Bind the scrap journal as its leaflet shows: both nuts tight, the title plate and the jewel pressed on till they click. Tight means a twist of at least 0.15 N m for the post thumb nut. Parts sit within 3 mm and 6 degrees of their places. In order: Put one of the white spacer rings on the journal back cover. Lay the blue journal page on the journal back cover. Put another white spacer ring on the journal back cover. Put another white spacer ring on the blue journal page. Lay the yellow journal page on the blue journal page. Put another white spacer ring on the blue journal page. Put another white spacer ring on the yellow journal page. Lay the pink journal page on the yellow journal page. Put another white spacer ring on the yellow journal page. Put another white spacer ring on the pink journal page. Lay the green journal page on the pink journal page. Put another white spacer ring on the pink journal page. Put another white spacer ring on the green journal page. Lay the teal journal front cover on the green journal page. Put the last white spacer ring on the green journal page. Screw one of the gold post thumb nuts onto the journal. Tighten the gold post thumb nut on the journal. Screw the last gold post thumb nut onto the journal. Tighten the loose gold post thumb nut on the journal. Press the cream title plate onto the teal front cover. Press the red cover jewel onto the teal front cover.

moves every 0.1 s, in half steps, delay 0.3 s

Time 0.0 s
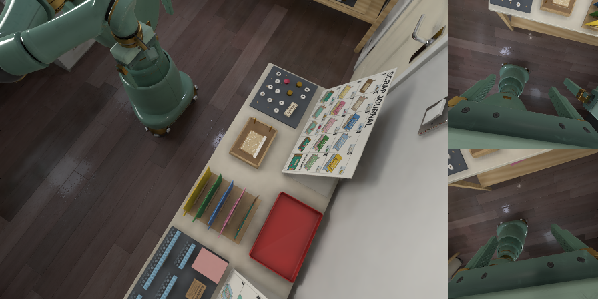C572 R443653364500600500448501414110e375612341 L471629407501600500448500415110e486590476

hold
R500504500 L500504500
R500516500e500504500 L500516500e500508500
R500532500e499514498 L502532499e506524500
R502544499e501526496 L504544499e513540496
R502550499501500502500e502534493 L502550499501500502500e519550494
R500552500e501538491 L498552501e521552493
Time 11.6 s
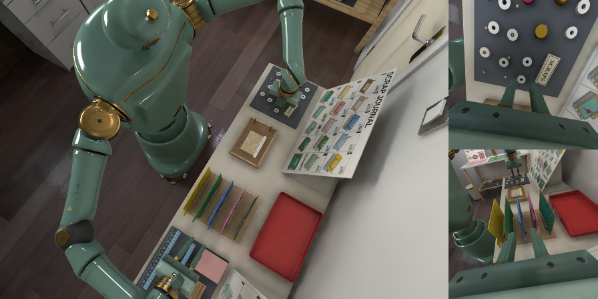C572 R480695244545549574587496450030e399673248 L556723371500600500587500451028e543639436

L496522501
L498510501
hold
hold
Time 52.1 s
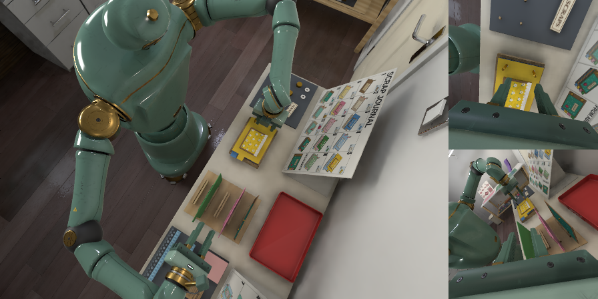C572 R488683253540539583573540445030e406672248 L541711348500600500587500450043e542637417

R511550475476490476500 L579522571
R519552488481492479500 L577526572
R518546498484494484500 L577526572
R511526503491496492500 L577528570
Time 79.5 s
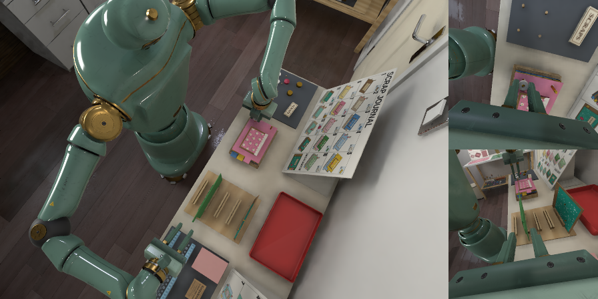C572 R470700254543550575587498451030e384669251 L530716355500600500587500451019e543640423

hold
hold
hold
R514514523 L506482511
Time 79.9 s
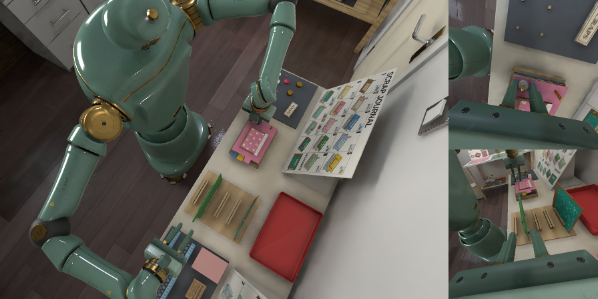C572 R470700254543550575587498451030e384669251 L530721355500600501587500451024e544643422

R530532549502500499500 L514466525
R540544567 L530472555500496500500
R542548573 L546486584500490500504
R531536559 L548500598500482500500
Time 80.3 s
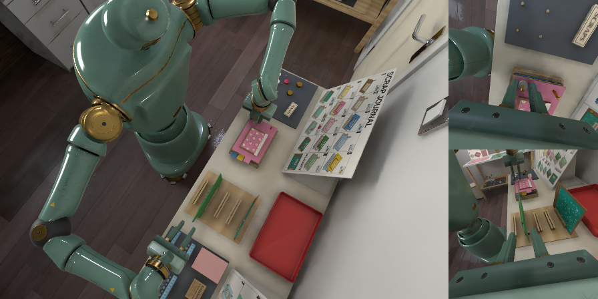C572 R472703257543550575587498451030e385669251 L531718357500600500587500451024e544642423

R518520536500500500470 L546508599500474500500e487504598
R507508517 L546510599502472499500
L548512600502472499500
R500500500 L548512600502472499500
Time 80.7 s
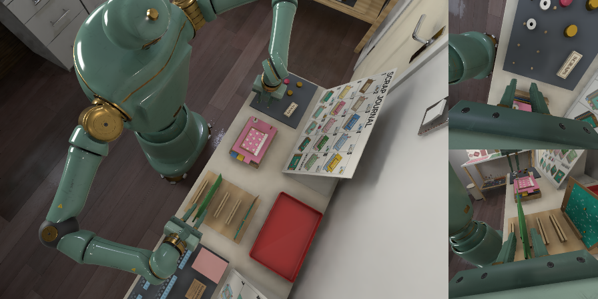C572 R480711271543549576587498451030e387674251 L541716375500600500592500460028e543640441

L547514601502472499500
L546518599502472499500e463540581
L545522595502474499500e463546575
L537524576502478499500
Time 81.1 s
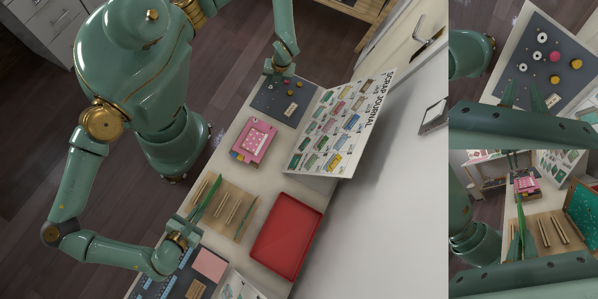C572 R480712272543549576587498452007e388675251 L551719397500600500598500480028e538644463

L525524553502484499500
L513514527
hold
L500500500
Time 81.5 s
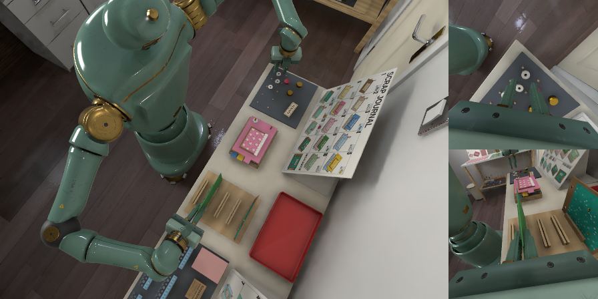C572 R481712272543549576587498452007e388675251 L560724415500600500600500498028e530652478

hold
hold
hold
R500486500 L497512499
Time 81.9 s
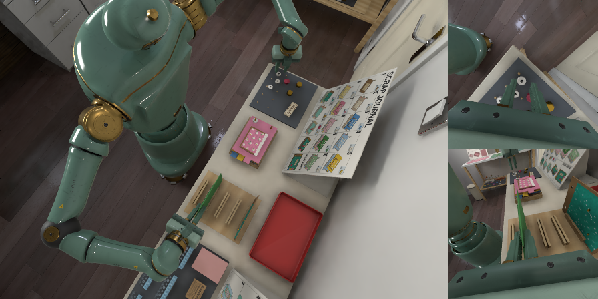C572 R481712272543549576587498452007e388675251 L561725417500600500600500500028e529653480

R498474501 L495526497
R499468503 L495528497
R499468503 L497520499e502516499
R500480500 L500510500
hold
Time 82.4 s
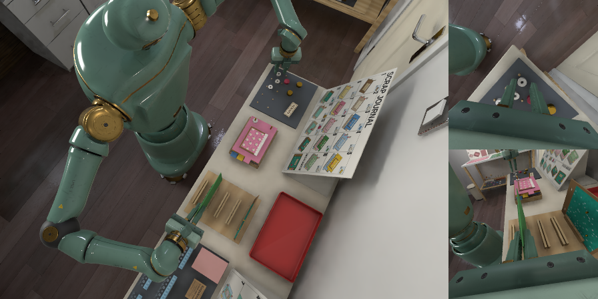C572 R480709272543549575587498451007e387674251 L560728417500600500600500500028e529654479

hold
L498498501499500498484
hold
hold
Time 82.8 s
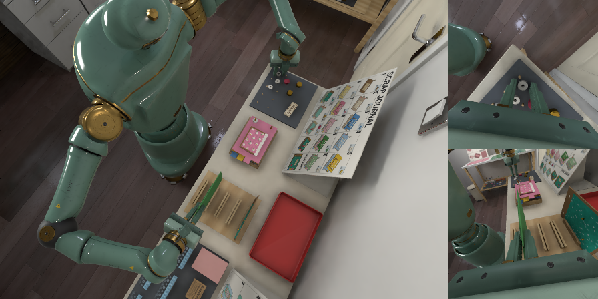C572 R481705272543549575587498451007e387673251 L560731417500600501600500500028e530656479

hold
R498498501
hold
hold
hold
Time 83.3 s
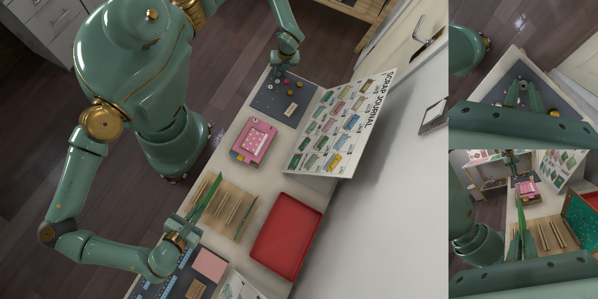C572 R480705272543549575587498451007e387673251 L560731417501600500600499500018e530656479

R500472500 L498468494
R498440501 L496440480500504500500
R497416503 L487444447501512502500
R501402504503500501500 L481462414501518502500
R509416508509504510500 L480474397500522500500
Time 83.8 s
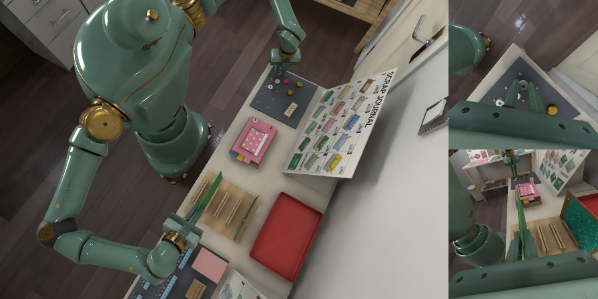C572 R481701272543549575587498451007e387672251 L560726416501600500600499500018e529656479

R517438515518508517500 L479478393498524501500
R522466522524510522500 L477478394498524501500e535470405
R524490524524512524500 L477478394498524501500e528472403
R524502524525512526500 L479476393498522501500
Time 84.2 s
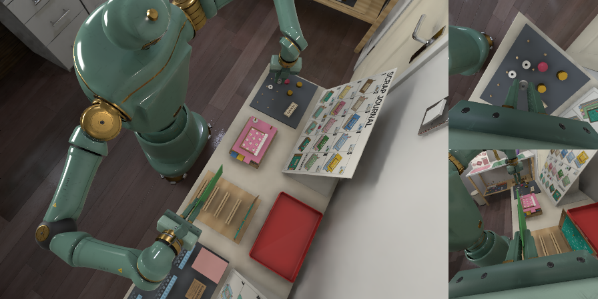C572 R482682273542549576586505449007e389669250 L556718397501600501599500485018e537650467

R525504526525512526500 L479478393498522501500
R527504525525512526500 L477480394498524501500
R524504524524512524500 L478482398498524501500
R524502524524514524500 L481490407498520501500
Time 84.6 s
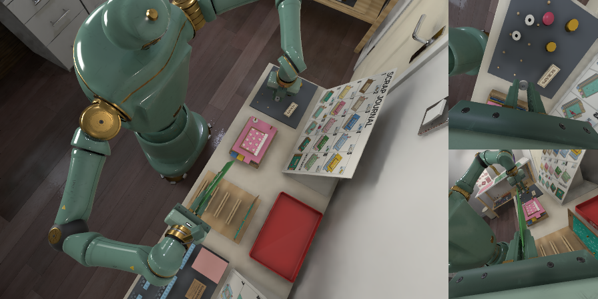C572 R487680278540542581578531445007e395672249 L552713373500600501595500468018e543644446

R524502522522512524500 L484500423498516501500
R514502512513506515500 L491502457497510499500
L498500488
hold
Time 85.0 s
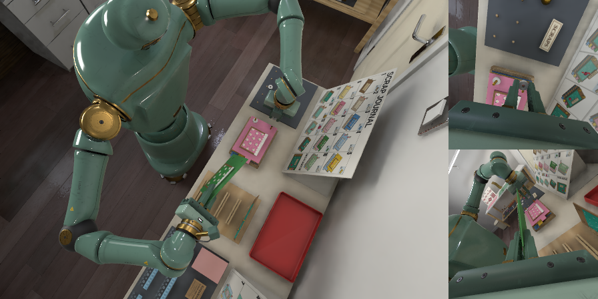C572 R493681284540535584564555446007e400676249 L547710351499600501588501453018e544643424

R499498503500500500500
hold
hold
hold
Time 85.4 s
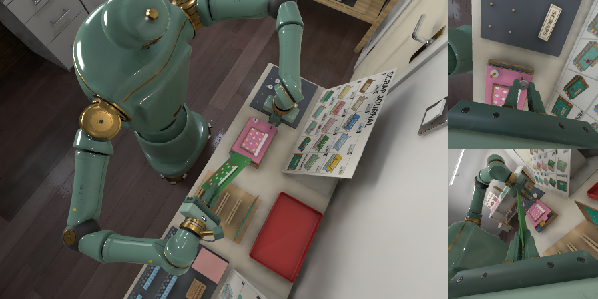C572 R494681285540534585561560447007e402677249 L547711348500600500587500450018e544643419

L494508495
L491516492
L494516494
L497512499
L499514503
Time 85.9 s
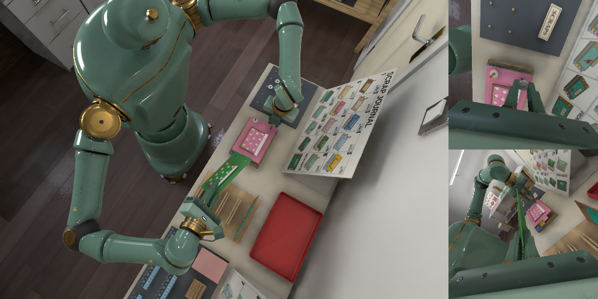C572 R494681285540534585560560447007e402677249 L546712348500600500587500450018e544643418

L499518503
L500526500
L500532500500500500514
L500522500500500500506
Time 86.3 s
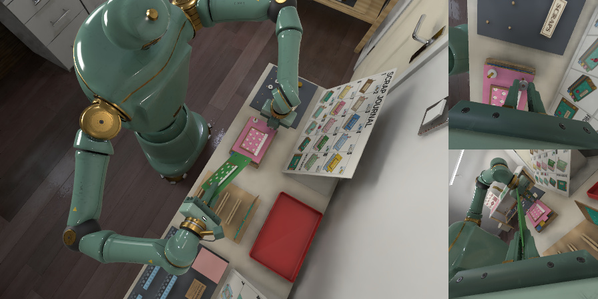C572 R494681285540534585560560448007e402677249 L546715347500600500587500450018e544646417

hold
hold
hold
hold
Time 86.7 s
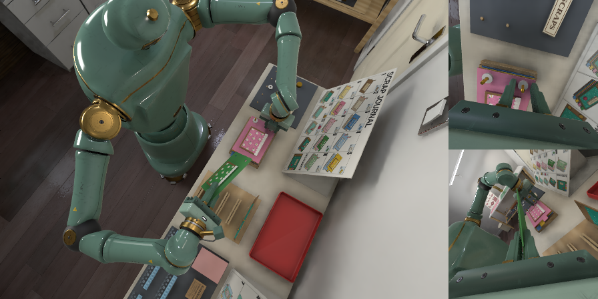C572 R494681285540534585560560447007e402677249 L546721347500600500587500450031e545649416

R503500503504502505500 L498470501
R507500508509504510500 L498436501500500500504
R514502517515508514500 L496412495499502498500
R521504521519512521500 L489402485496504495516
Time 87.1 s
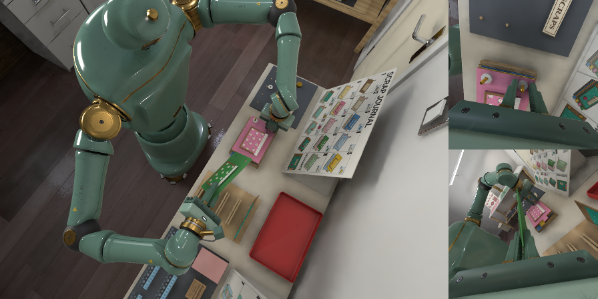C572 R495681285540534585560561448007e402677249 L546720347500600500587501450024e545649416

R526504521522512524500 L478406463491512490500
R526502521525512526500 L465416442488520487519
R526504521525512526500 L457426430486524483500
R523504520522512522500e513506500 L453434425483524480516
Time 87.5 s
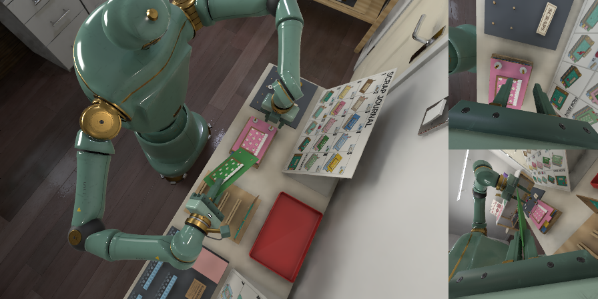C572 R498682288542529586547574452007e404678249 L544701344503600497585496448043e542639417

R517502515516508516500e508502499 L448440422481524481500
R512500511512506511500 L442448422481526481508
L428468424482524483500
L419486431484522484503
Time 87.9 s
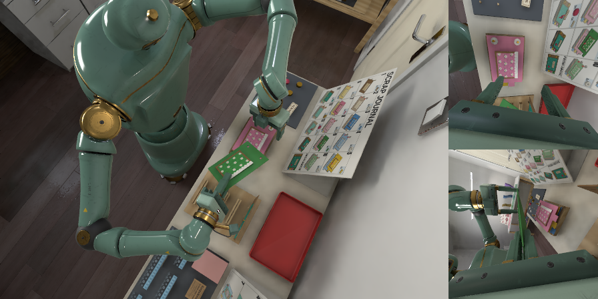C572 R504683293544522587528589463007e408681249 L535685328515598485573479435078e537630409

L427498443488518487500
L442502457489512491500
L468502479494506495500
hold
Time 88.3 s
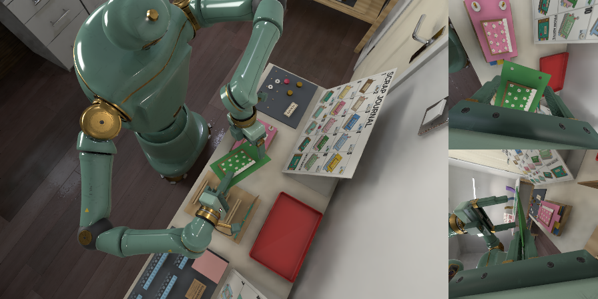C572 R505683294545520587524591466007e408681249 L519679311523593470557462427089e530626398

hold
hold
L503516495497502499500
L507530489496504499500
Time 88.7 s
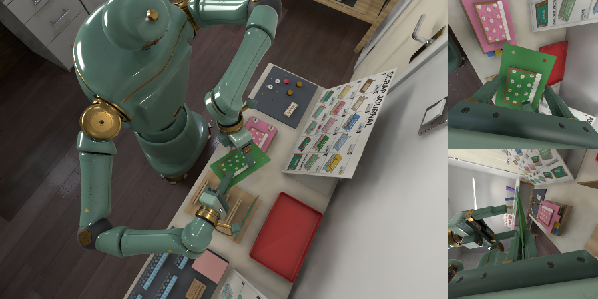C572 R505683294545520587524591466007e408681249 L514679307525591466552458426089e526625392

L510530491
L508522493
L503512495
hold
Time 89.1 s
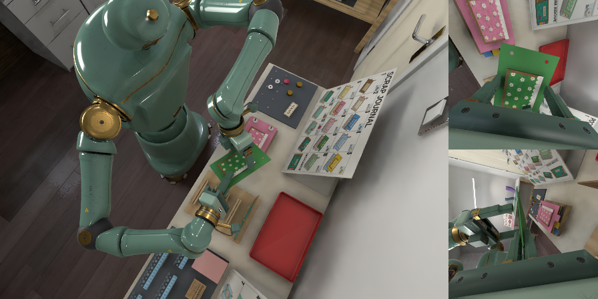C572 R505684294545521587524591466007e408681249 L515684306524590464551457426089e528628392

hold
L499498503500502500478
hold
hold
hold
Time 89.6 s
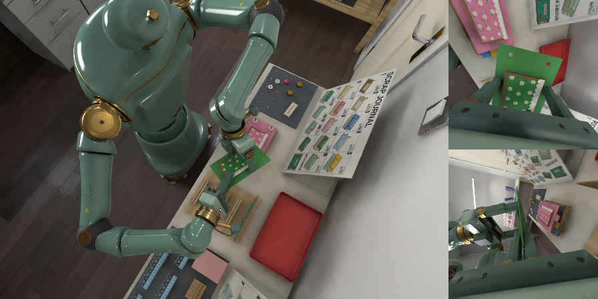C572 R505684294545521587524591466007e408681249 L516686305524590464551457426089e528630391

hold
hold
R501500502500500500523
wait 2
R498498501
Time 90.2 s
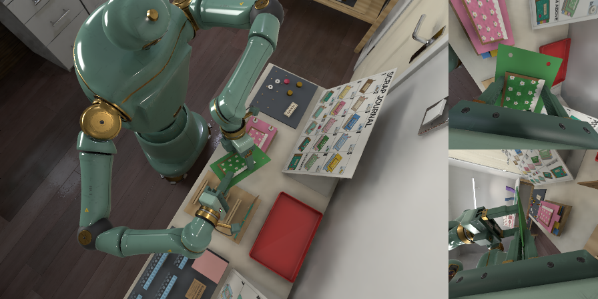C572 R505683294545521587524591466007e408681249 L516686305524590464551457425075e528630391

R494496494 L506502513
R488494481 L517506534
R477488459 L528518554503494503500
R464482434497498499500 L531534566511484509500
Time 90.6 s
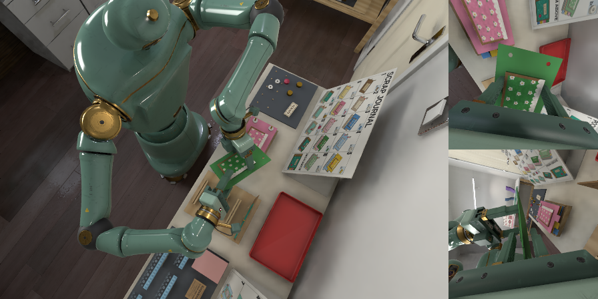C572 R505684294545521587524591466030e408681249 L516686305524590464550457425075e528630391

R457480425493496492500 L529542564517478514500
R461484430484492484500 L522546556520474517500
R467488443478488478500 L520544548521474519500
R472490452475486474500 L519546546519474519500
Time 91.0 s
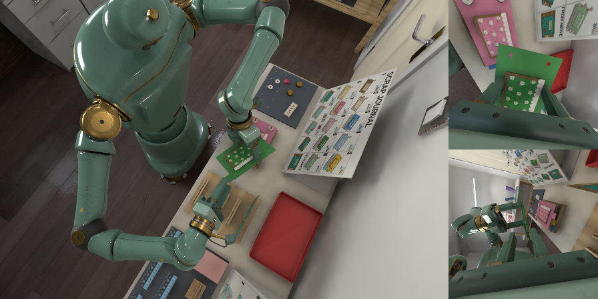C572 R500681285545521587525591465030e404679249 L521690315523592468556461427075e534631399

R477492459475486474500 L518546549519472519500
R478490463475486474500 L521544552519472519500
R482492470479490479500 L523538552516476518500
R488496481488494487500 L523530547511482513500
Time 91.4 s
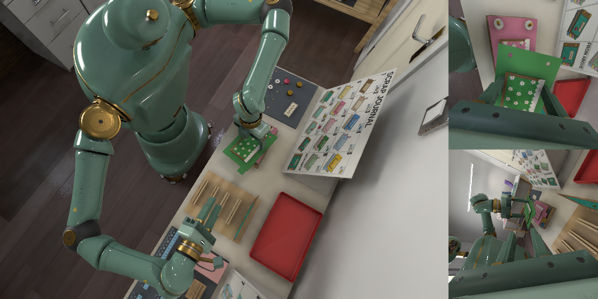C572 R493679271542526587541580456030e402675248 L526701327514598486574480435075e537636403

R493496490493496492500 L519520534507488508500
L507508517
hold
R498500501
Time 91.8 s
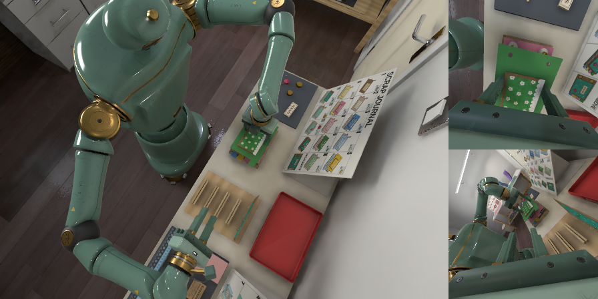C572 R489677264540532586556565449030e403673248 L531710338502600499586497449075e541642408

hold
L500502500
L500506500
L500510500498502501500
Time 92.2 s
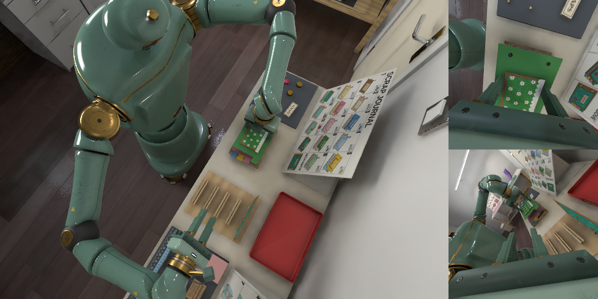C572 R489677263540533586558564449030e403673248 L532711340501600500587500451075e542642410

L500510500
L500512500500500500500
L498516501
L498520501
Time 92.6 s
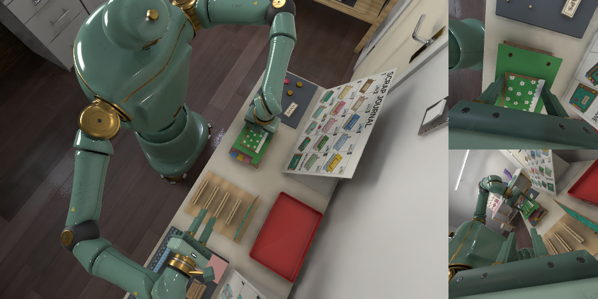C572 R489677263540533586557564449030e403673248 L532712340500600500587500450075e542643410

L499522503
L501516502500500500514
L500506500500500500508
hold
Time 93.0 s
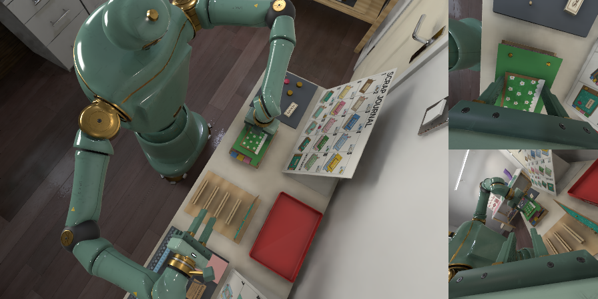C572 R489677263540533586557564449030e403673248 L532716340500600500587500450075e542645409

hold
hold
hold
R503504489494498495500 L498478501
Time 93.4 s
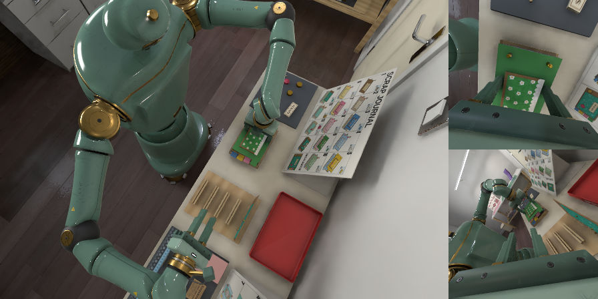C572 R489677263540533586557564449030e403673248 L532719340500600500587500450083e542647409

R507510475489498491500 L501458508500502500500
R511518457483496485500 L513462542500514500500
R515524443476494478500 L525476580500526500460
R520526437471494476500 L532490601500532500460
R521528433471496474500 L532500607501534502460
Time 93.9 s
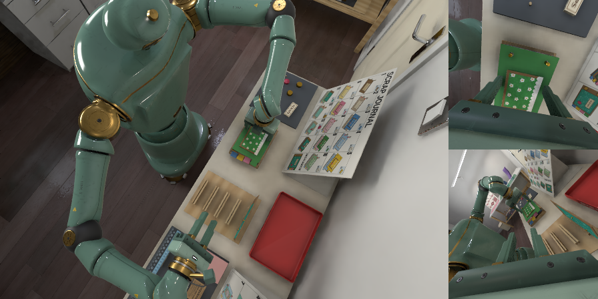C572 R490679260541535585560560447030e405673248 L532714340500600500586500450083e542644410

R519528433471496474500 L529512606501534502485
R522534436471494474500 L531524604502534499500
R528546449471494476500 L533530603502534499500
R531556465474496477500 L531532604503534501500
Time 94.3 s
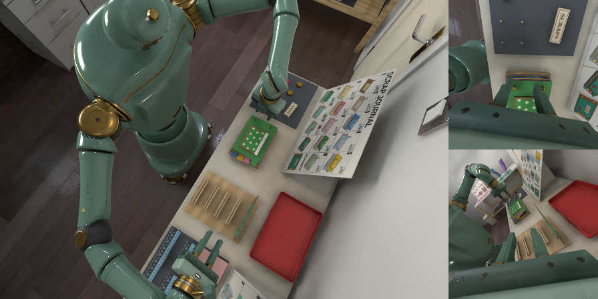C572 R494684246544542579572536441030e413672248 L538711360500600499573499431033e544641431

R528552483479498481500 L531534604502534499500
R520540496486498488500 L528536596500532500500
R511522501492500494500 L522534575501524502500
L514528552502516499500
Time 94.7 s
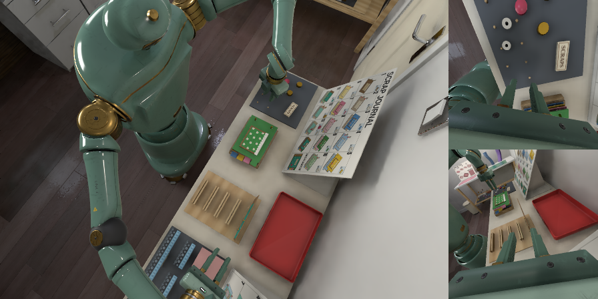C572 R500694235550548572579510439030e423672249 L545718383500600500553500415028e542645453

L507514527
L501504508502502499500
hold
L500498500
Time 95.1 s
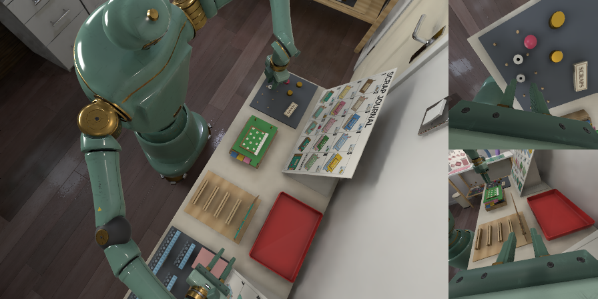C572 R503700235552550570580501440030e424674249 L550725400500600499535499406028e536650468

L500500500
L498512501
L497524499
L497526499
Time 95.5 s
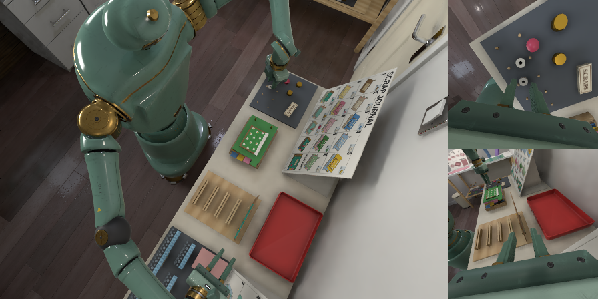C572 R503700235552550569580501439030e424674249 L550725401500600500534500406028e536650468

L498520501
L498510501
hold
hold
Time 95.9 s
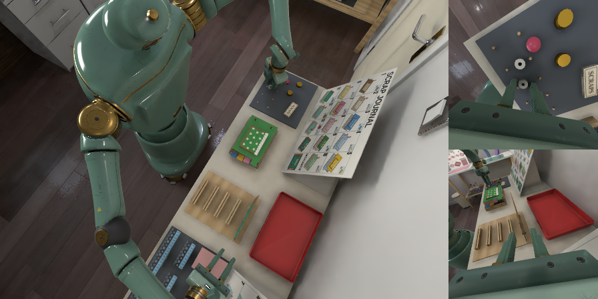C572 R503700235552550569580501439030e424674249 L550730400500600500535500406028e537651467

L500498500500500500484
hold
hold
hold
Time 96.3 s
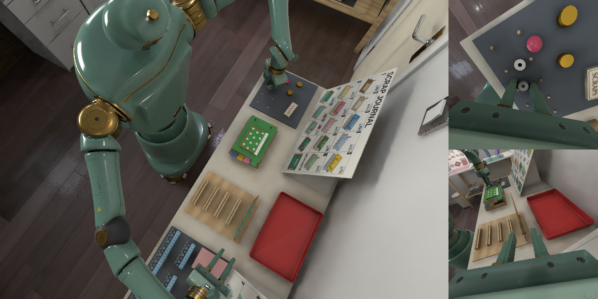C572 R503700235552550569580501439030e424674249 L550731400500600500535500406028e537652467

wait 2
L497470497500498500500e497482499
L492440488500494500500e496468499
L481440460500482500500
L470456432500468500500
